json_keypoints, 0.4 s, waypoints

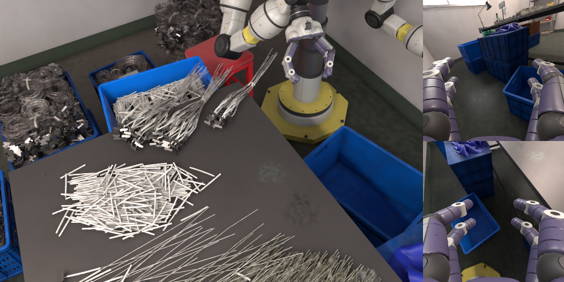R 637 17 870, 70 30 -65, 36 -93 -5, 107, tips 29 -66 234, 29 66 234, -29 66 235, -29 -66 235. L 465 717 619, 100 3 -7, 2 -97 -23, 202, tips 29 117 235, 29 -117 234, -29 -117 234, -29 117 234. Camera 1919 19 1966, -60 -23 -77, -25 96 -9
{"right": {"points": [552.8, -19.3, 948.2, 614.0, 76.0, 873.4, 659.2, -42.1, 867.2], "thumb": [29.5, -66.1, 234.4], "index": [29.5, 66.1, 234.5], "middle": [-29.5, 65.5, 234.9], "ring": [-29.5, -66.1, 234.5]}, "left": {"points": [345.8, 712.8, 627.7, 467.3, 609.0, 593.5, 463.7, 824.6, 645.1], "thumb": [29.5, 116.9, 234.5], "index": [29.5, -116.9, 234.5], "middle": [-29.5, -116.9, 234.5], "ring": [-29.5, 116.9, 234.5]}}

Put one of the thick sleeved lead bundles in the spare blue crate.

{"right": {"points": [643.9, -114.6, 1019.9, 706.5, -27.1, 936.9, 732.4, -151.3, 923.5], "thumb": [29.5, -66.6, 234.4], "index": [29.5, 67.2, 234.9], "middle": [-29.5, 66.5, 234.9], "ring": [-29.5, -67.2, 235.0]}, "left": {"points": [345.7, 712.8, 627.7, 467.1, 608.9, 593.5, 463.6, 824.5, 645.1]}}
